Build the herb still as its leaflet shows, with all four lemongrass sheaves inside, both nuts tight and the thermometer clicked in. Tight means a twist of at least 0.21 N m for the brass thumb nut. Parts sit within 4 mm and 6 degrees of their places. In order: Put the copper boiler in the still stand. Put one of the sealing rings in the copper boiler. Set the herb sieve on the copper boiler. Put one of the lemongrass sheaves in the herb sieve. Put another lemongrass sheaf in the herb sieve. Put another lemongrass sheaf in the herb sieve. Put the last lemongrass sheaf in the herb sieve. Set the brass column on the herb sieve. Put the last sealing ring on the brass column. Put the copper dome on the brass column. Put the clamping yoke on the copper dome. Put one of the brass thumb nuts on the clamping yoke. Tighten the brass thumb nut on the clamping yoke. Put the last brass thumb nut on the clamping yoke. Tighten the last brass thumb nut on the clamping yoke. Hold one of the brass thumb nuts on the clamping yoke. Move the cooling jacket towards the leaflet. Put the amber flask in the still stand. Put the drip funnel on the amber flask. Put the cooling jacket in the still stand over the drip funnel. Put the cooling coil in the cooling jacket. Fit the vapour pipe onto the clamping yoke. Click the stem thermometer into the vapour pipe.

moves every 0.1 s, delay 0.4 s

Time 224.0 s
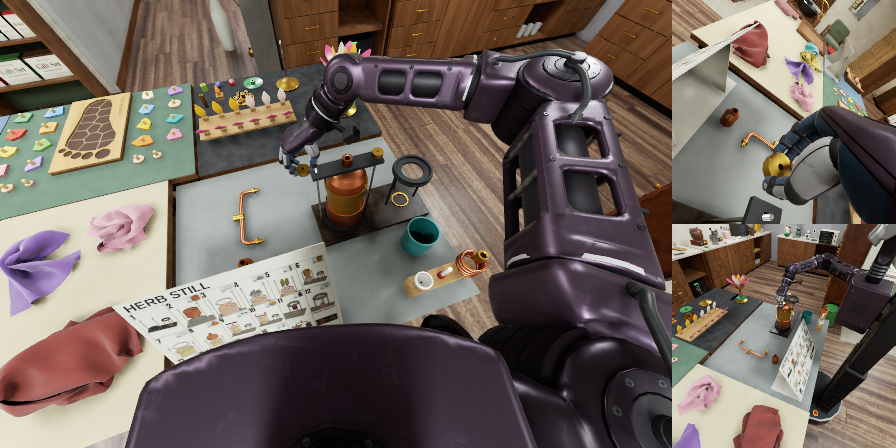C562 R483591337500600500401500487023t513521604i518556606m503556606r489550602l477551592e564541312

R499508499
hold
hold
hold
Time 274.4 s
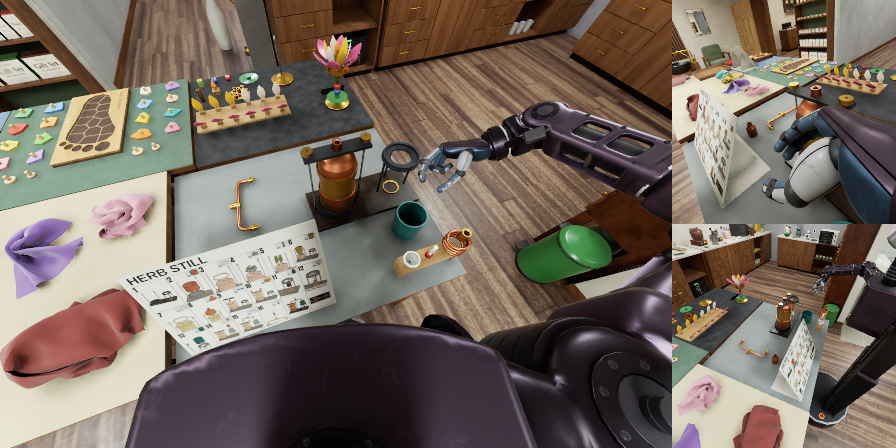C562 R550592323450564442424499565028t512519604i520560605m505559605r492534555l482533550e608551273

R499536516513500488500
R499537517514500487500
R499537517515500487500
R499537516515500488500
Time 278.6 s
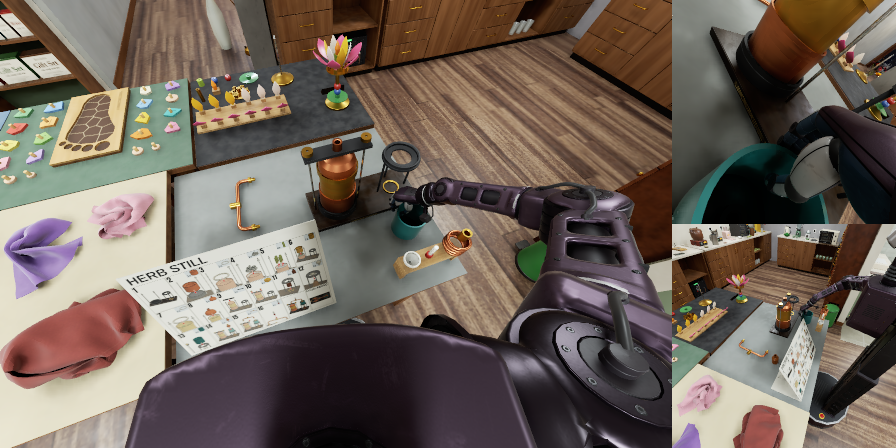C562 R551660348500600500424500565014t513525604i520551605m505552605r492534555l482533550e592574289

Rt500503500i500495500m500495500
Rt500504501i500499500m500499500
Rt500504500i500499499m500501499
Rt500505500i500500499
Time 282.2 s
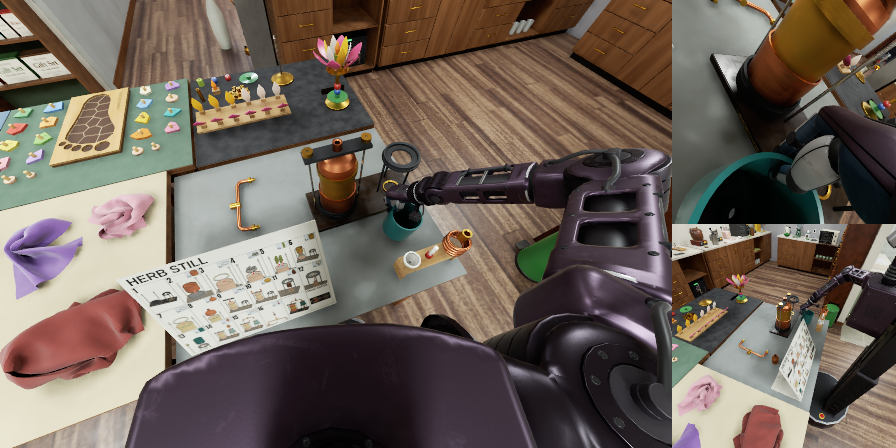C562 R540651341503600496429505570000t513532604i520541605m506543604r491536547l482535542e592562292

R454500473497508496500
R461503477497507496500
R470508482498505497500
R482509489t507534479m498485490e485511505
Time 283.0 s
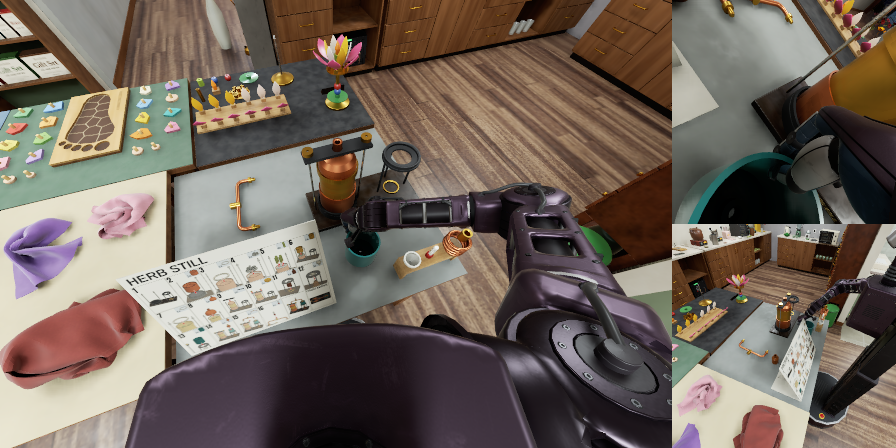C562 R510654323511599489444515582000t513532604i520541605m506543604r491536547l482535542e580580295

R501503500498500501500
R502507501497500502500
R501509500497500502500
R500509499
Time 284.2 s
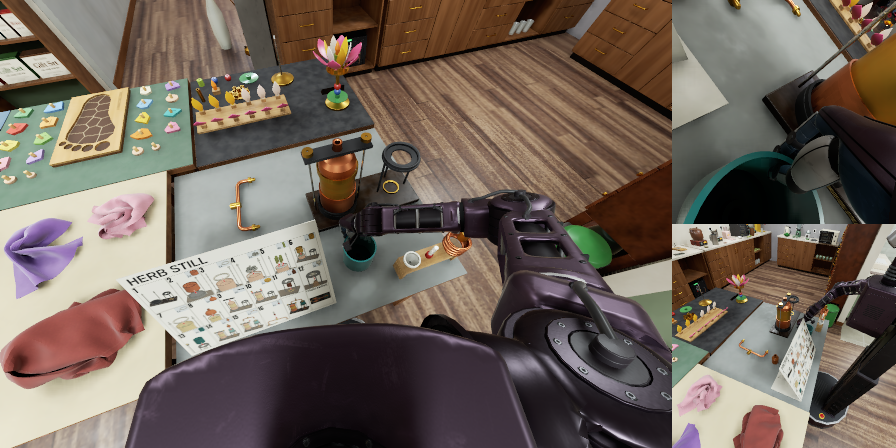C562 R509661323509599486444517581000t513532604i520541605m505543604r491536547l482535542e578584295

Rt500499500i500501500m500501500
Rt500497500i500504501m501504501
R500501499t500496499i501507501m500506500
Rt501486499i500520500m501516501r500500503l500499503
Rt501488500i500522499m501513501r500499503
Rt500494500i500515498r500498506l501498505
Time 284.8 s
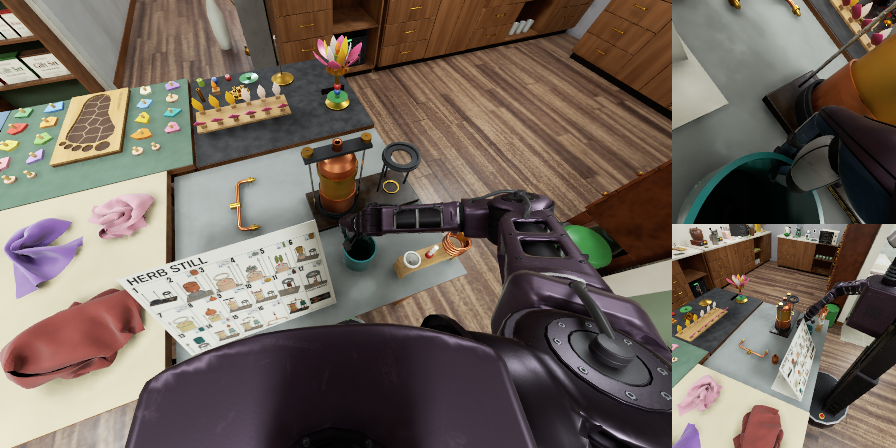C562 R509661323509599485444517581000t512529605i520542605m504543604r491536547l482535542e577584295

Ri500504499r500499504l500500503
Ri500498500m500501500l500500502
Rr500500502l500500501
Rl500500501
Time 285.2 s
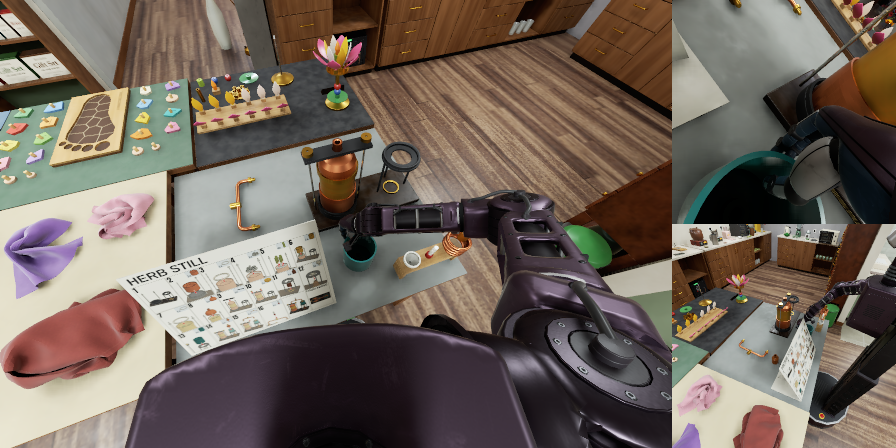C562 R509661322509598485444517581025t513519604i520557606m505557605r492535549l482534545e577584295

Ri500499500r500500502l500500501
hold
hold
R498476499t500488500i500513500m500513500e506485505
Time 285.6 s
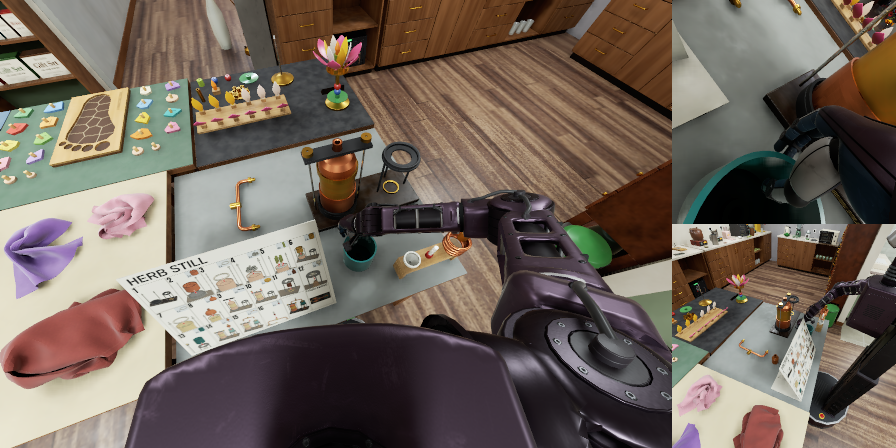C562 R509661323509598485444517581028t512519604i520560605m505559605r492534555l482534549e577584295

R496453499500500501500t500481500i500519500m500519500e511474508
R491443499499500504500e512471507
R486443498497501507500t500491500e508473507
R483443497496501509500
R483445497495501509500
R483444498495500509500
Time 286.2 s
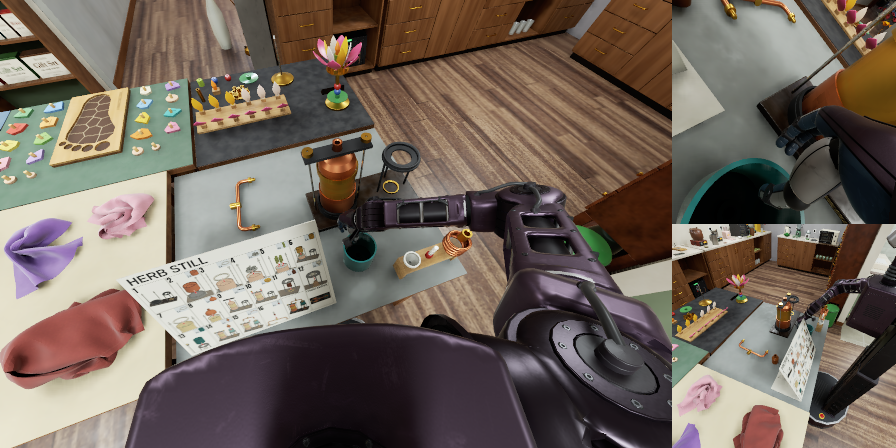C562 R509652322508599485444517581049t512509604i520571606m505571606r492534555l482534549e580579297

R483444498496500509500
R483445497496501509500e501474506
R484448497496501509500
R489466498
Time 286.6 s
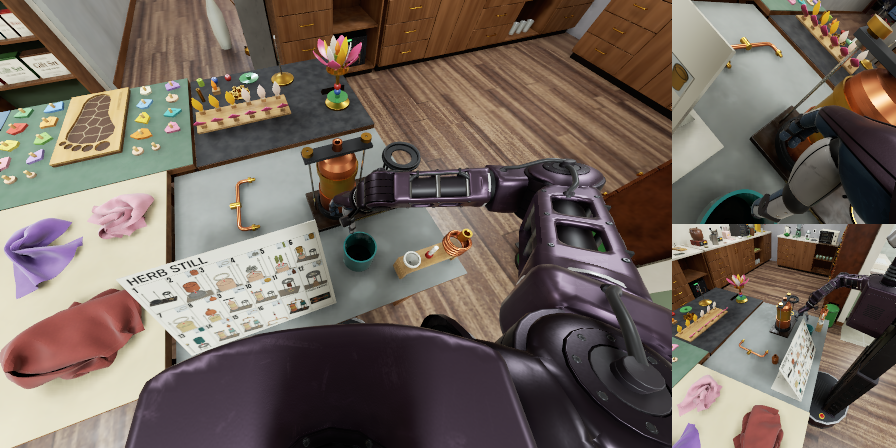C562 R502629322497598481444514581066t512500604i520578605m505578605r492534555l482534549e583569299

R495487499499500502500
hold
hold
hold
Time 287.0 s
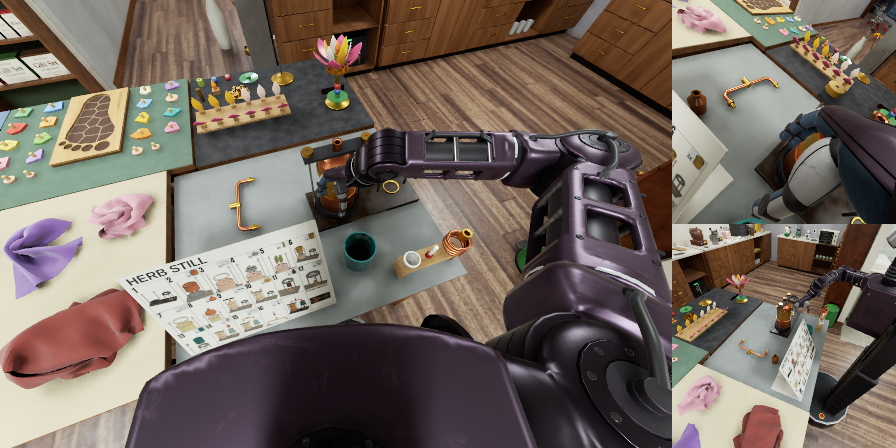C562 R495605321484596476443511581066t512500604i520578605m505578605r492534555l482534549e583558301

hold
B503500504
B510502518
B520504536
B529506551
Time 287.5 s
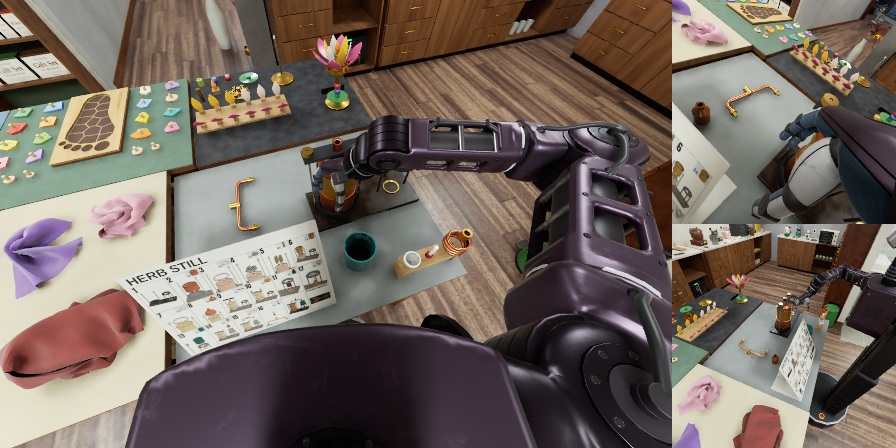C562 R494602321482595475443511581066t512500604i520578605m505578605r492534555l482534549e583557302

B534507560
B535507563
B532506557
B526505546
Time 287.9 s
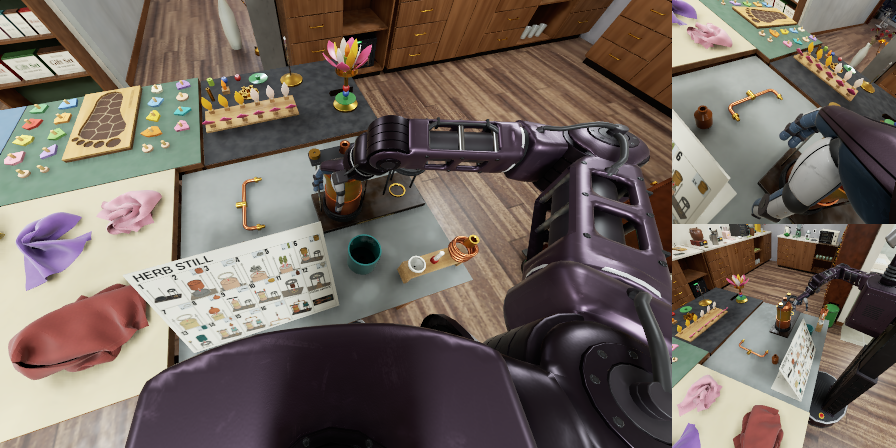C562 R494602321482595475443510581066t512500604i520578605m505578605r492534555l482534549e580557307

B516503528
hold
hold
hold
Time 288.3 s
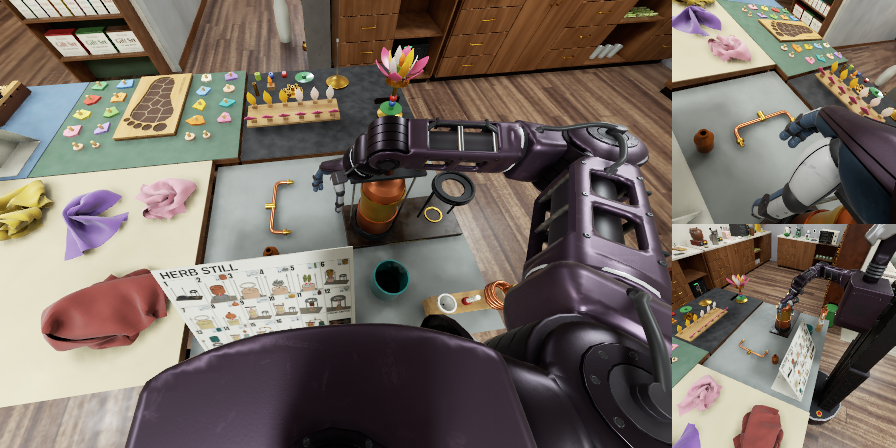C562 R494603320482595474443511581066t512500604i520578605m505578605r492534555l482534549e583557301

hold
hold
hold
hold
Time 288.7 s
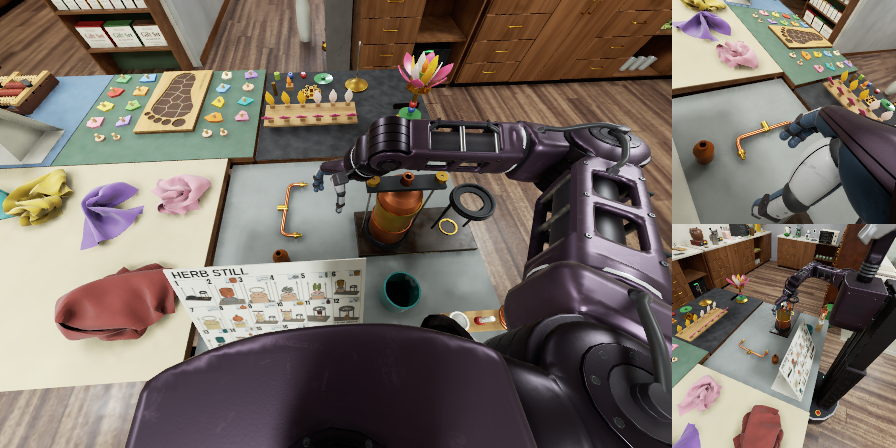C562 R495602320482595475443511581066t512500604i520578605m505578605r492534555l482534549e583557301

hold
R495511481498500504500
R490524465496501509500
R485533461495502511500
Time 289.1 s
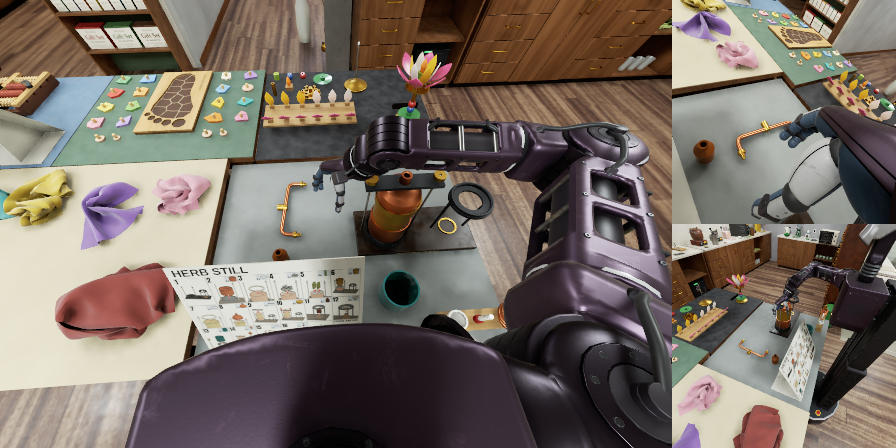C562 R494602321482595475443511581066t512500604i520578605m505578605r492534555l482534549e583557302

R482536468495501511500
R477541480495501511500
R475544493496501511500
R474544506496501511500e485532494
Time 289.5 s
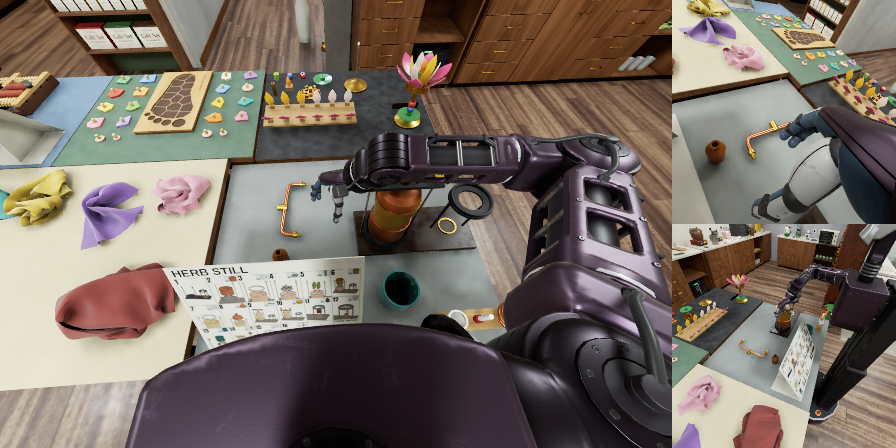C562 R492609312474592471443509581066t512500604i520578605m505578605r492534555l482534549e584566299

R473543516495502512500e480526498
R474541523495502512500
R475541524496502511500
R478541522496502510500
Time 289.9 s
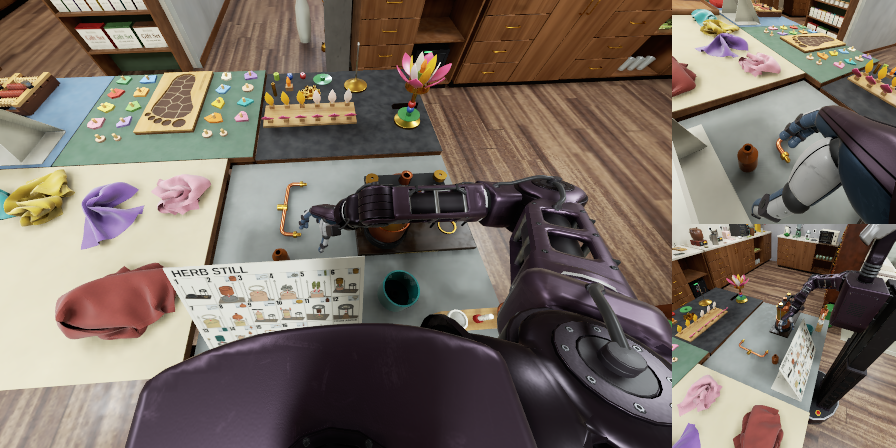C562 R483623305462586466443506582066t512500604i520578605m505578605r492534555l482534549e581579296

R481541518496502510500
R486536510498502508500
R490530502499501505500
R495518499
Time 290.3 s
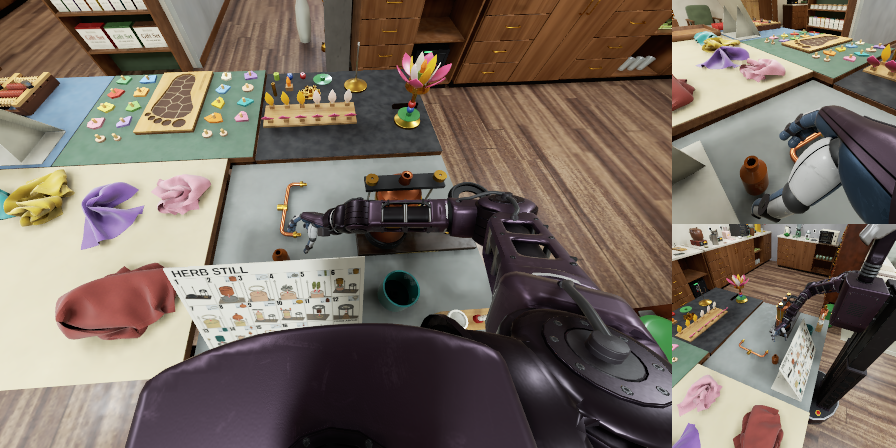C562 R471643313446574460443503582066t512500604i520578605m505578605r492534555l482534549e568589297

hold
hold
hold
hold
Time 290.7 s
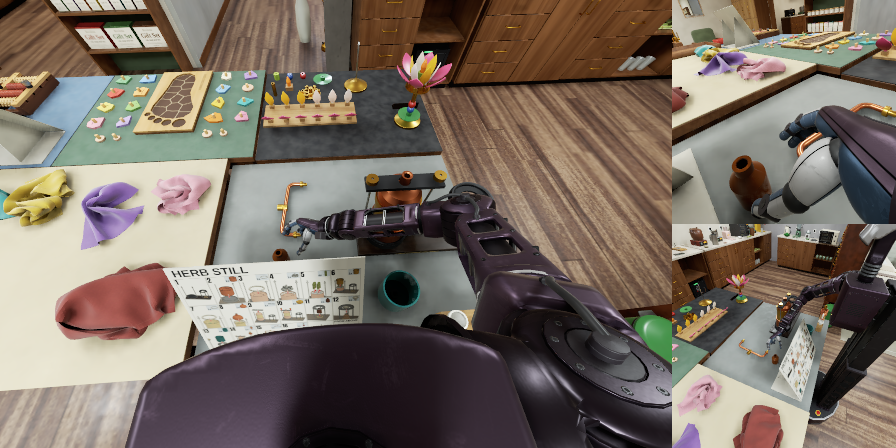C562 R466657316439567458444500583066t512500604i520578605m505578605r492534555l482534549e559592299

R494505497500501500500
R488511493
R486513492
R486513492
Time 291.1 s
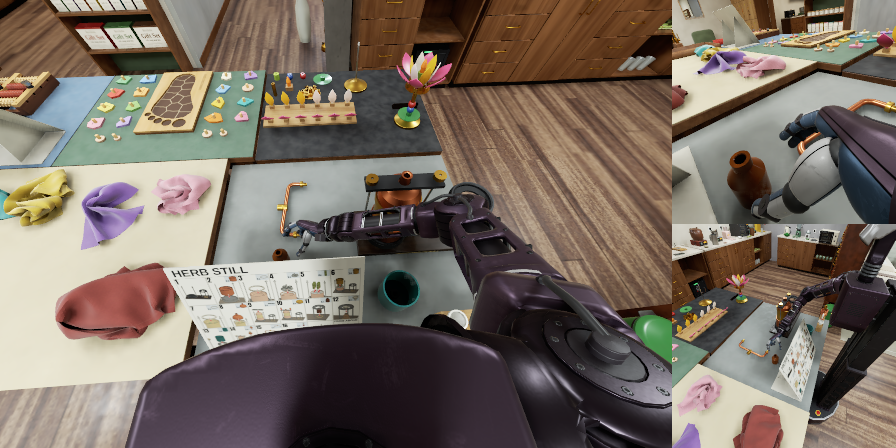C562 R466657316439567459444500583066t512500604i520578605m505578605r492534555l482534549e558592299

R485515491
R484517490
R487514491
R490509493
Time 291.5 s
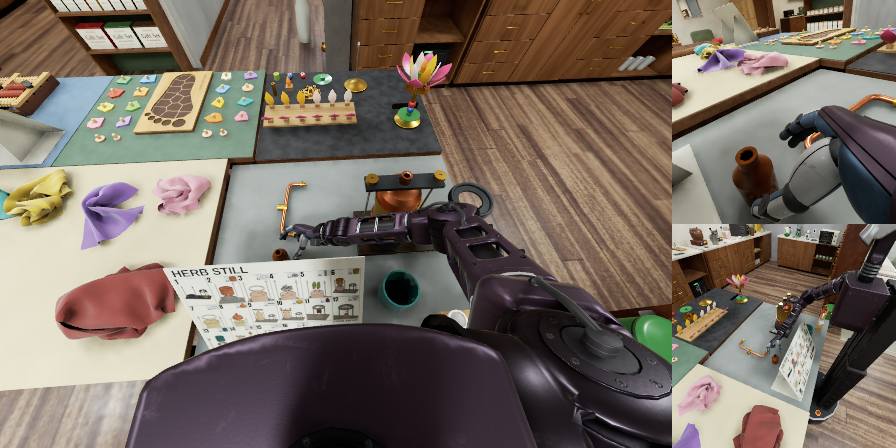C562 R461661314438567459445500583066t512500604i520578605m505578605r492534555l482534549e554598296

R495504497
R498502499
hold
hold
